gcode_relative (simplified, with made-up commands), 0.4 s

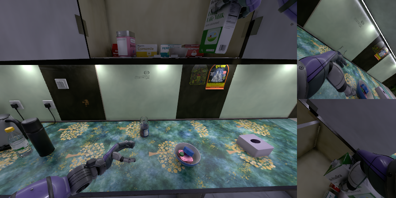R 601 -287 1565, 97 19 -14, 19 -98 1, 54, tips 15 12 125, 19 80 125, 4 80 125, -13 81 121. L 508 69 969, 13 -97 -21, -99 -14 0, 78, tips 15 0 124, 21 -93 125, 4 -93 125, -12 -94 122. Camera 151 -3 1411, 92 -2 -40, -3 -100 0

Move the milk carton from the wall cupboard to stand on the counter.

T1 G91 G1 X-21.1 Y31.4 Z-50.3 A-0.3 B0.3 C13.2 S38.9
